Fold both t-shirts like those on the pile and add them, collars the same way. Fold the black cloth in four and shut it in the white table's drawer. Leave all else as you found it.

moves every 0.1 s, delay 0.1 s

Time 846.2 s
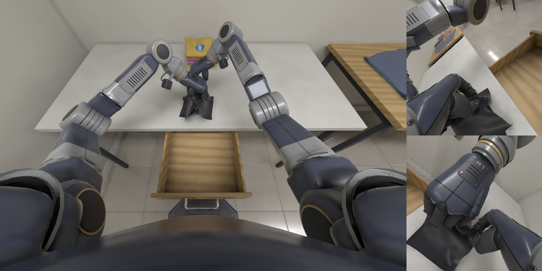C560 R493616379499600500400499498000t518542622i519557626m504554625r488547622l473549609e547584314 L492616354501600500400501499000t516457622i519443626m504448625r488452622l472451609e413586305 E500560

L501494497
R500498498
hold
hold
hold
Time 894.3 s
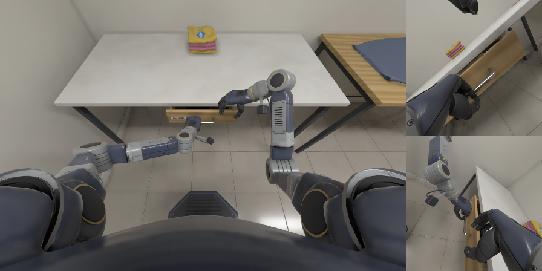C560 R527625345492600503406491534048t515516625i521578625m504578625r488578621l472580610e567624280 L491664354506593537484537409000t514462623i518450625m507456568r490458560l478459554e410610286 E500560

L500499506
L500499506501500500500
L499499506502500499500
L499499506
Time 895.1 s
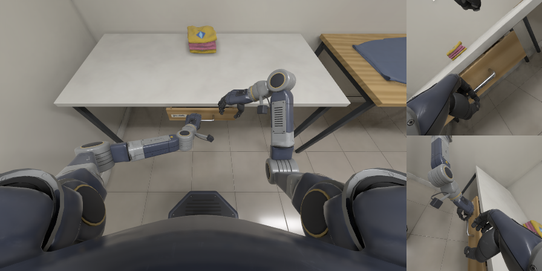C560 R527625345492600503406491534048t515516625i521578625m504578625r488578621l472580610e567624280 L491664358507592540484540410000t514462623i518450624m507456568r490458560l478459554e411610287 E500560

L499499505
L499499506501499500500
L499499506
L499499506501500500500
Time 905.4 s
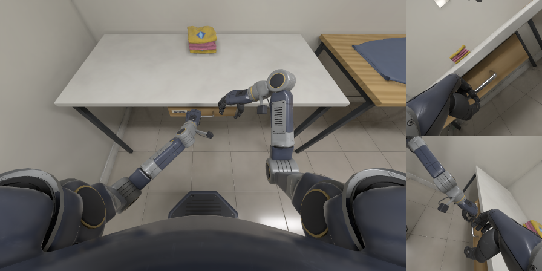C560 R528625345491600503407491535053t515513625i521581625m504581625r488582621l472584610e567625279 L491664365508589545485546412000t514463623i519448625m507456568r490458561l479460555e431633258 E500560

R508498491501506501500r500512500 L498497472498501501500t500542500i497461499m500500506r500500502l500502503
R508497490501506501500 L498498472497501501500i498470497r500500502l501501503
R507498491501506501500 L499498473497502500500t501514498i499483497r500500502l500500502
R507499492500506501500 L497495476497502500500r500500502e553500452
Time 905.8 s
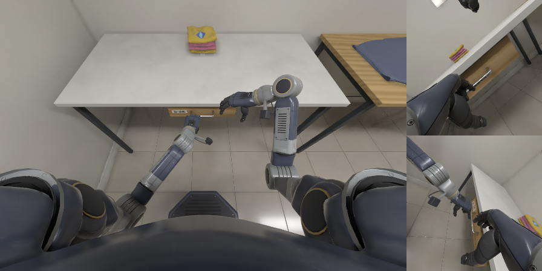C560 R531625342490599505410489542083t515498625i521596625m504596625r487596621l473593608e567627275 L490663355507590542483543411053t514502624i516410628m507456574r490459563l479461558e437635246 E500560

R508498491500507501500 L488487481498503501500i500497499
R508499491501507501500 L480482484497506503500t500499500i500499499r500501501
R507499491501507501500 L476480487497507503500t500499501
R508499491501508501500 L475479487497507502500t500499501r500501501
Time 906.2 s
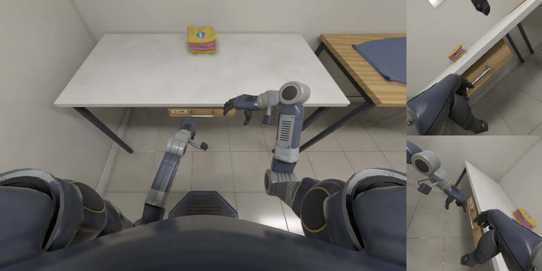C560 R534624339489599507415487551084t515498625i521596625m504596625r487596621l473593608e566630270 L485658346509592538478539411059t515505624i516405627m507456574r490459565l478461559e453635230 E500560

R508499490501508501500 L476479487496507501500i499497498
R508499490501507501500 L478478486496507501500t500499500i499497498
R508498491501507501500 L477478487497507502500t500499500i499497498
R508498491501508501500 L476479487497506502500t500499500i500497498
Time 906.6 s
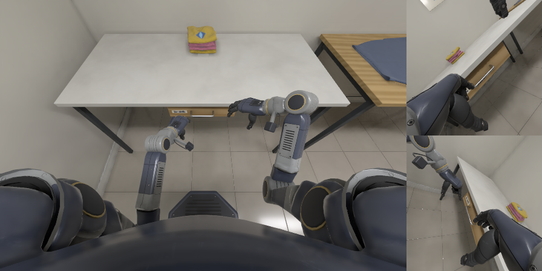C560 R538624335488599510422485560083t515498625i521596625m504596625r487596621l473593608e564632264 L476649340511594532468534412057t515504624i515408627m507456574r490460566l478461559e455634228 E500560

R508499490501508501500 L476479487497506502500i500496498
R508499490501507501500 L477479487496507501500i500496498
R508499490501507501500 L477479487496507501500i500496498
R508499491501508501500 L476479487496506502500i500496498
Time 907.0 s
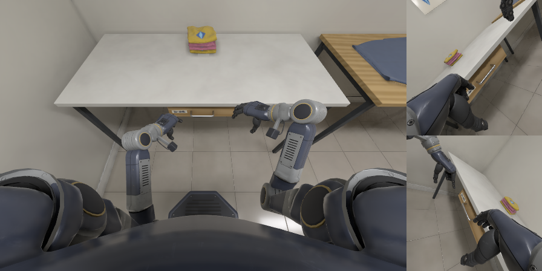C560 R542624331488598513430482569083t515498625i521596625m504596625r487596621l473593608e562634258 L466640335511596527458529414056t515503624i515408627m507456574r490460566l478461559e453635232 E500560

R508499491500508501500 L477479487496506502500i500496498
R508499490500507501500 L477479487497507501500i500496498
R508499490501507501500 L477479487497507501500i500495498
R508499491501507500500 L479481489497506501500i500495498
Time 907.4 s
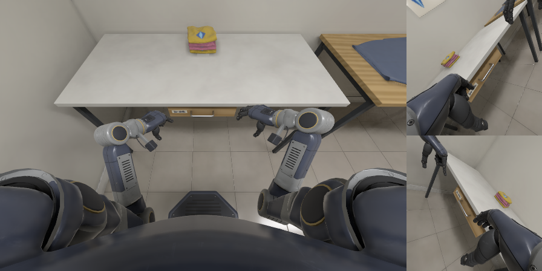C560 R545623328487598515438480576083t515498625i521596625m504596625r487596621l473593608e559635253 L455631329511597522449524417055t515503624i515409628m507456574r490460566l478461559e445636240 E500560

L487489493497503501500i500495498
R501500498500501500500 Li500496498
Li500496498
Li500496498
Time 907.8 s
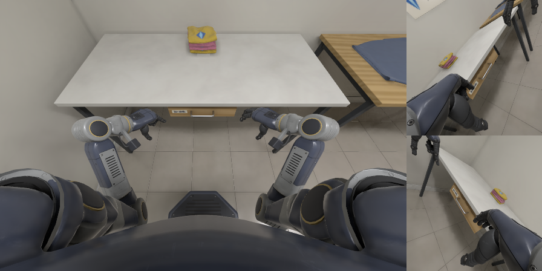C560 R548623326488598517444480580084t515498625i521596625m504596625r487596621l473593608e557636250 L450626325511598518444521420056t515503624i515408627m507456574r490460566l478461559e439636246 E500560

Li500496498
Li500496498
Li500496498
Li500495498
Li500495498
L500499499i500495498
Li500496498
Li500496498
Li500496498
R500500500 Li500496498
Li500496498
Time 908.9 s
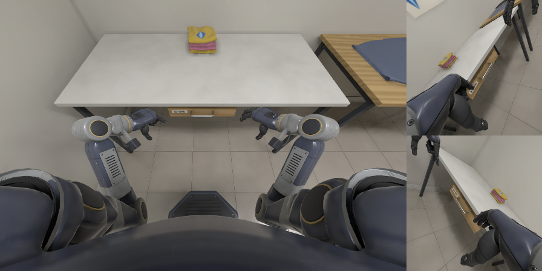C560 R547623326488598517444479580084t515498625i521596625m504596625r487596621l473593608e557636250 L450626326511598517445521419056t515503624i515408627m507456574r490460566l478461559e439636246 E500560

Li500496498
Li500496498
Li500495498
Li500495498
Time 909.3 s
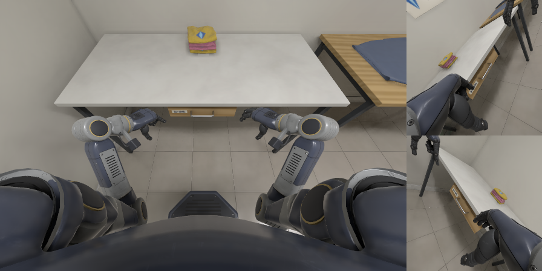C560 R547623326488598517444479580084t515498625i521596625m504596625r487596621l473593608e557636250 L450626326511598517445521419055t515503624i515409628m507456574r490460566l478461559e439636246 E500560

Li500495498
Li500496498
Li500496498
Li500496498
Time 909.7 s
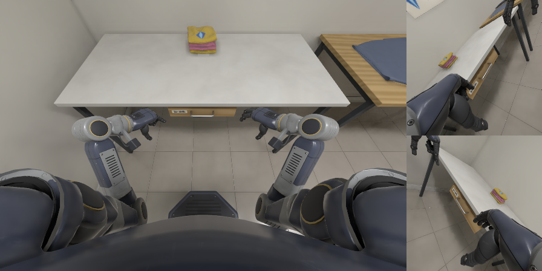C560 R547623326488598517444479580084t515498625i521596625m504596625r487596621l473593608e557636250 L450626326511598517445521419056t515503624i515408627m507456574r490460566l478461559e439636246 E500560

Li500496498
Li500496498
Li500496498
Li500496498
Li500495498
Li500495498
Li500495498
Li500496498
Li500496498
Li500496498
Li500496498
Li500496498
Li500496498
Li500495498
Li500495498
Li500495498
Li500496498
Li500496498
Li500496498
Li500496498
Li500496498
Li500496498
Li500496498
Li500495498
Li500495498
Li500495498
Li500496498
Li500496498
Li500496498
Li500496498
Li500496498
Li500496498
Li500496498
Li500495498
Li500495498
Li500495498
Li500496498
Li500496498
Li500496498
Li500496498
Li500496498
Li500496498
Li500495498
Li500495498
Li500495498
Li500496498
Li500496498
Li500496498
Li500496498
Li500496498
Li500496498
Li500496498
Li500495498
Li500495498
Li500495498
Li500496498
Li500496498
Li500496498
Li500496498
Li500496498
Li500496498
Li500495498
Li500495498
Li500495498
Li500496498
Li500496498
Li500496498
Li500496498
Li500496498
Li500496498
Li500496498
Li500495498
Li500495498
Li500495498
Li500496498
Li500496498
Li500496498
Li500496498
Li500496498
Li500496498
Li500496498
Li500495498
Li500495498
Li500495498
Li500496498
Li500496498
Li500496498
Li499496498
Li499496498
Li500496498
Li500495498
Li500495498
Li500495498
Li500496498
Li500496498
Li500496498
Li500496498
Li500496498
Li500496498
Li500496498
Li500495498
Li500495498
Li500495498
Li500496498
Li500496498
Li500496498
Li500496498
Li500496498
Li500496498
Li500496498
Li500495498
Li500495498
Li500495498
Li500496498
Li500496498
Li500496498
Li500496498
Li500496498
Li500496498
Li500496498
Li500495498
Li500495498
Li500495498
Li500496498
Li500496498
Li500496498
Li500496498
Li500496498
Li500496498
Li500496498
Li500495498
Li500495498
Li500495498
Li500496498
Li500496498
Li500496498
Li500496498
Li500496498
Li500496498
Li500495498
Li500495498
Li500495498
Li500496498
Li500496498
Li500496498
Li500496498
Li500496498
Li500496498
Li500496498
Li500495498
Li500495498
Li500495498
Li500496498
Li500496498
Li500496498
Li500496498
Li500496498
done
